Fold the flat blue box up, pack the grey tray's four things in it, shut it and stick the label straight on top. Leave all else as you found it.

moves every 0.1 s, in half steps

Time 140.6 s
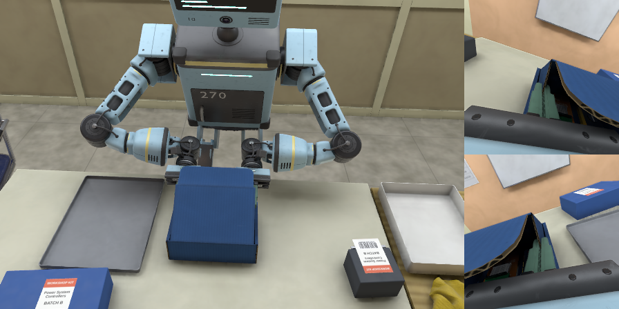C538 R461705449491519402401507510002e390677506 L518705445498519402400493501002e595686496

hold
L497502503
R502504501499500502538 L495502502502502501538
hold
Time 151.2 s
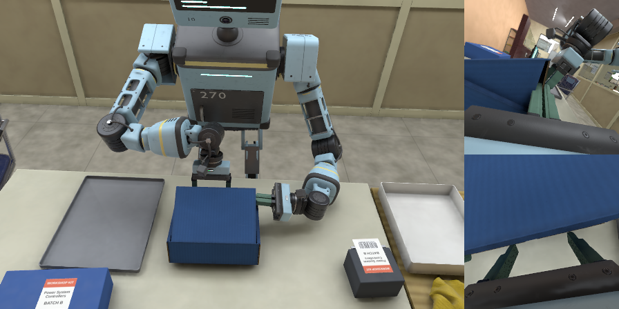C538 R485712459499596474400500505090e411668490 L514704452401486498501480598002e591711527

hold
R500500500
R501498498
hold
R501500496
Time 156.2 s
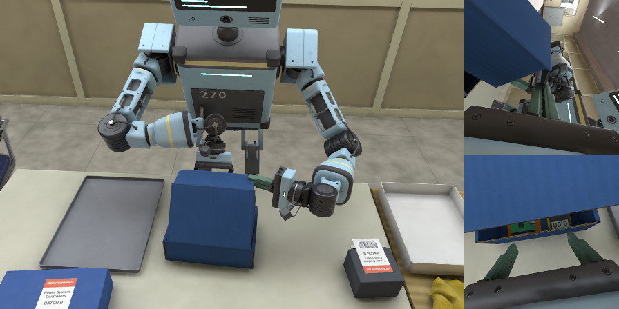C538 R486707462496585447400500507090e412668490 L514681450410504543501401512002e594686496

L499462478535500498500
L499464478532500499528
L499478487521500501500
hold
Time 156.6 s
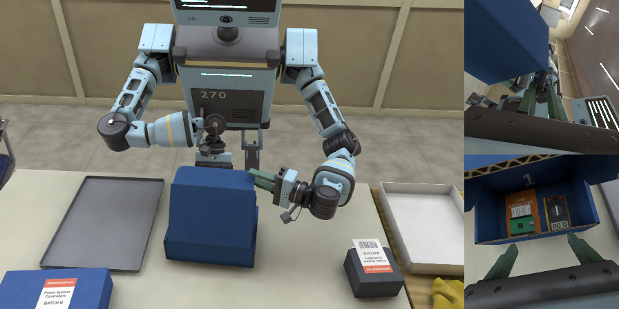C538 R486707462497585447400500507090e412667490 L514675446410496543500400492028e592683493

L500500500
L501500498500498500500
L500496489505492498500
L498492478512482496500
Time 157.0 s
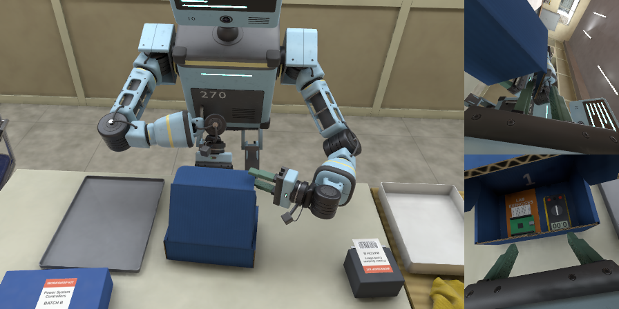C538 R486707462497585447400500507090e411667490 L514674444408496539500401489030e592683493

L498488471514478497500
L500490472512478496500
L500494483507486498500
hold
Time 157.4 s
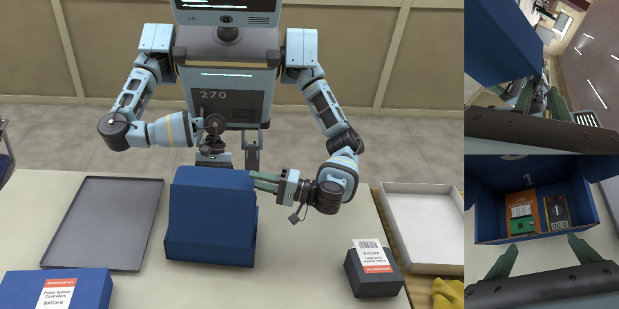C538 R486707462497585447400500507090e411667490 L513673440404495527500402482030e595684495

hold
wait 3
R502500501
L502500501
hold
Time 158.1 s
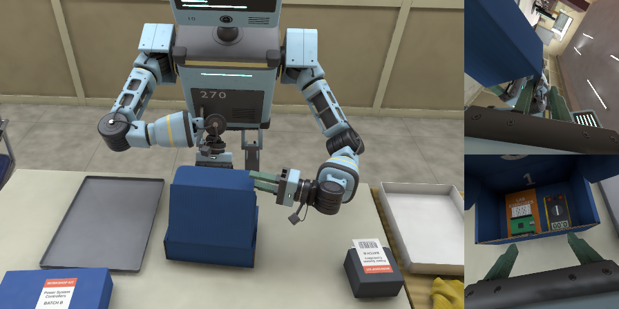C538 R487707462497585447400500507090e412667490 L514673440404495527500402482030e595684495

hold
hold
R502510488513506499500 L502504507494502500500
R503518475524510498500 L505510517485506501500
R503520480518508498500 L506512517480506501500
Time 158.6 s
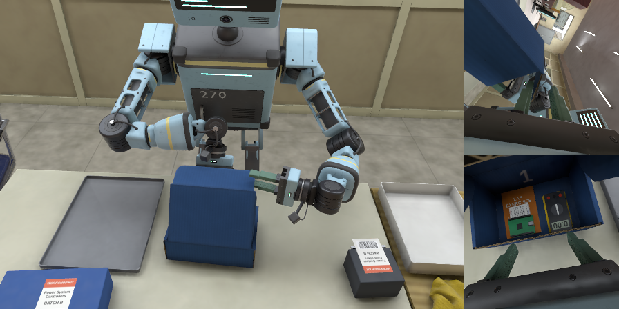C538 R487709459495589455401500511090e413668489 L514674442404497529500401488030e596684496

R501518492 L506512517482506502470
R500518500 L502506511489504502500
R498516499500500500500 L500504504491502501500
R500516500 L500508500480500503500
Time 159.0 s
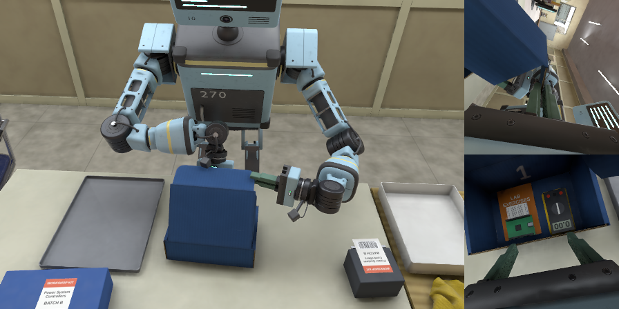C538 R487712458495590457401500512090e414669490 L515675444405499532500400498003e596685497

L499514497464500506500
L500516496455500507500e499500497
L498518493453500506500
L498516493453500506500
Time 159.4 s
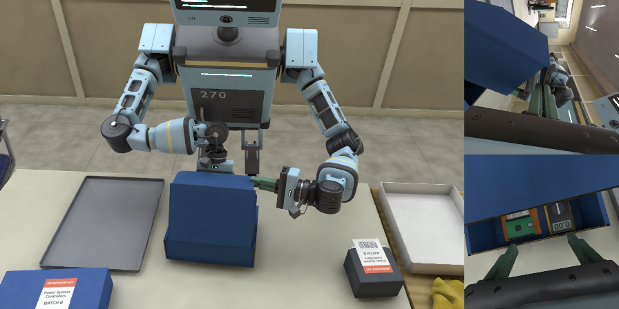C538 R487712458495590456401500512090e414669490 L515679444405505532504404528002e596685497

L499516491452500508500
L497514490452500508500
R500516500505500498500 L499516491452500508500
R500516500513500499500 L500524504455498507500
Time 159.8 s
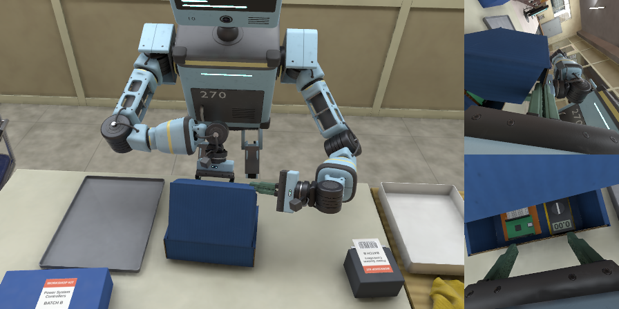C538 R487712458495590457401500512090e414669490 L515683442405512529507420559002e594687497

R500516500522500498500 L501534520459498508500
R500516500525500496500 L502540524463500508500
R500516500525500496500e500498500 L501538522468500507500e516524531
R500516500518500498500 L500524513481500506500
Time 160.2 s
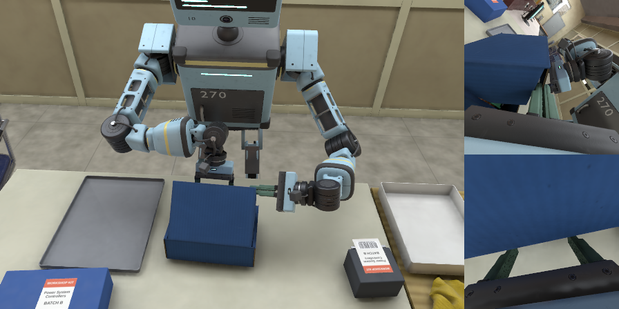C538 R487712458496596471401500512090e414668489 L515691447405517524509439579002e597692503

L499508504
L498500499499500504500
R500516500503500499500
L498500499499500504500
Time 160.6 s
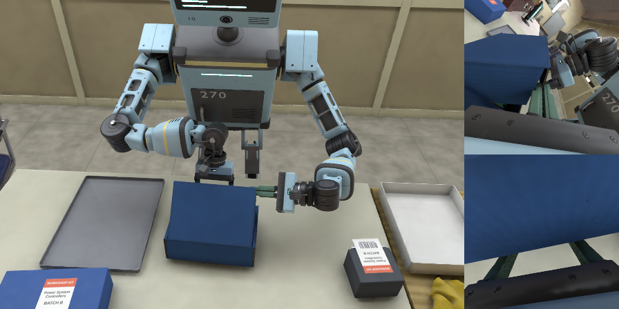C538 R487712458497596473401500512090e414668489 L515692448405518524510442581002e598692504

L499510502494500504500
L501518503490500505500
L501524503490498505500
L501524503490498505500
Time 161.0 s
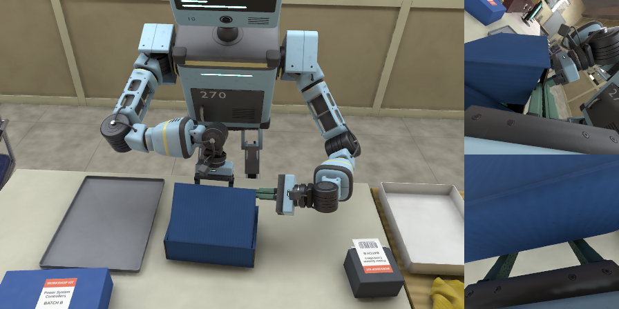C538 R487711458497596473401500512090e414668489 L516696449404518523510447584002e598694506

L502524501487500506500
L501524496485500507500
L501526492483498505500
L502526490483498505500
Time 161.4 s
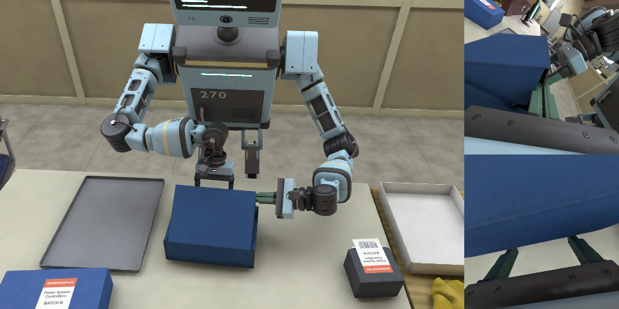C538 R487711458497596473401500513090e414668489 L516700449404519522511457590002e597696507

L501528492485498505500
L501528492485498505500
L500524494487496506500
L500520494489496507500
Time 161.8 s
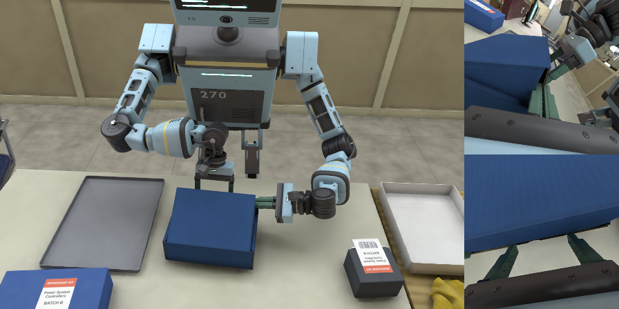C538 R487712458496596473401500513090e414668489 L516706449404521519512470595002e596698509

L500516496492498505500
L501514498496498505500
L501510496499498504500
L500504496500498504500
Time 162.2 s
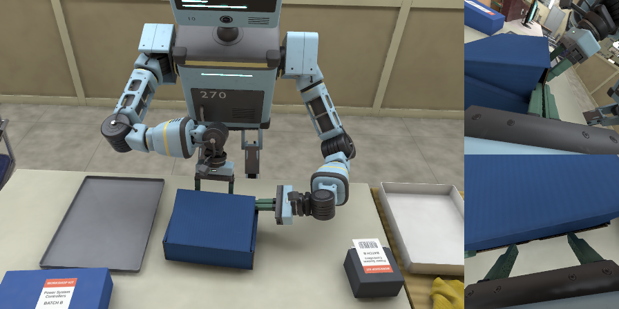C538 R487712458496596473401500513090e415668489 L516708449404521518512475596002e596699510

hold
hold
R499494504503500499500
R499470504504502500500
R499434504510500497500e497454486
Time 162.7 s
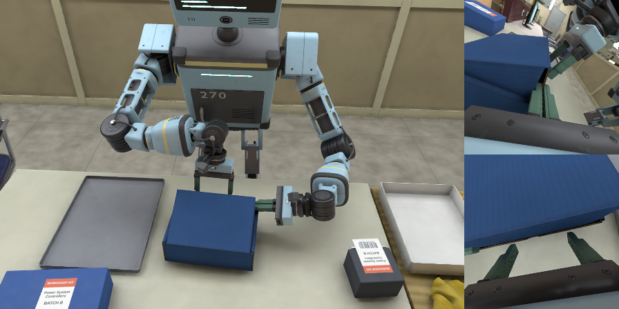C538 R487709458496597474401500514090e415667488 L516708448404521517512474596002e596699510

R496414505517500495500e491416478
R491420484523500496500e492412480
R488440457527500497500e505442487
R486472433525500496500e518474492
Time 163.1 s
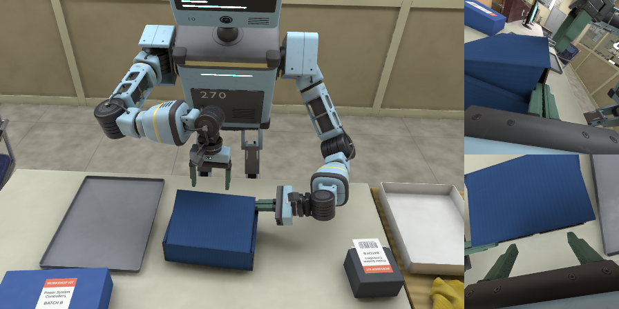C538 R485692453499600492401500514090e414651485 L516708448404521517512474596002e596699510

R488504429520500497500
R494524459513500499500
R498532493 L500500500501500503510
R500524506
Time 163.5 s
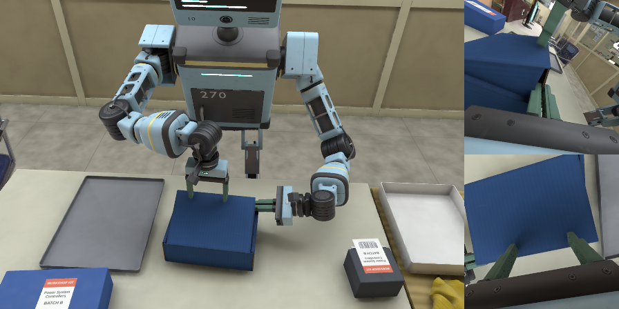C538 R484696446500600500401500514090e418652484 L516708448404521517512474596011e596699510

R500512504
hold
hold
hold
L503500499
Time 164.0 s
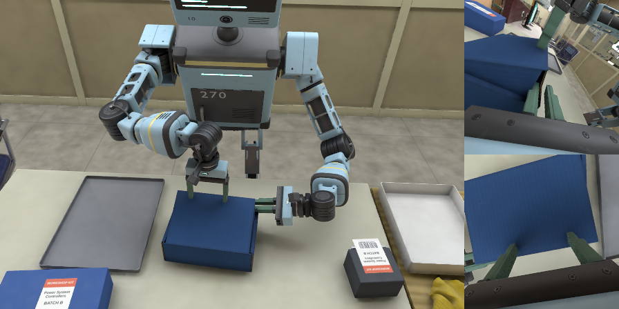C538 R484696446500600500401500514090e418652484 L516708448403520517512474596012e596699510

L514498497
R499508502 L530494494
R498524506 L541492492
R498540510 L541490492
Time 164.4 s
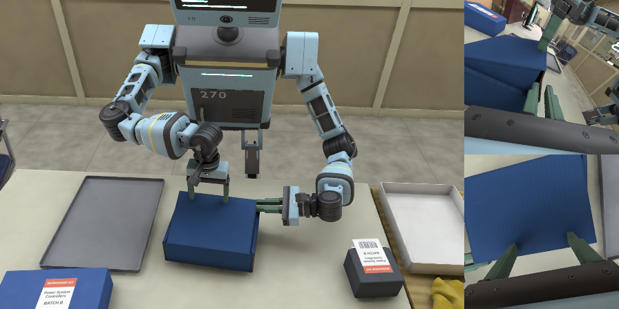C538 R484699447500600500401500514090e418653484 L522707447403519517512474596012e597698511

R498550512 L543478492
R500546511 L543466492e529478498
R501542509 L550448493
R502538505 L547442494
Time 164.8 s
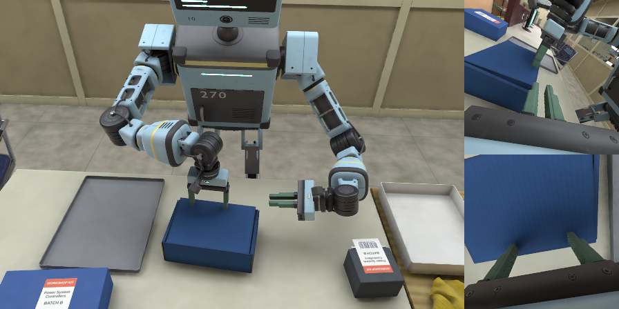C538 R484707449500600500401500514090e417658485 L532698446403519517512474596012e603694510

R501536503 L529462496
R501540503 L510488497
R501542503
hold
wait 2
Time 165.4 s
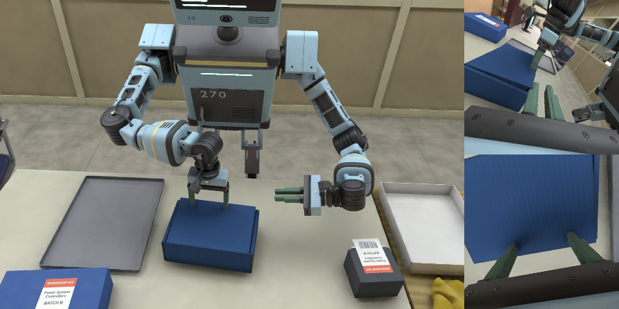C538 R484707449500600500401500514090e417659485 L534694446403519517512474596012e605692510

hold
L501502492
hold
L500502494
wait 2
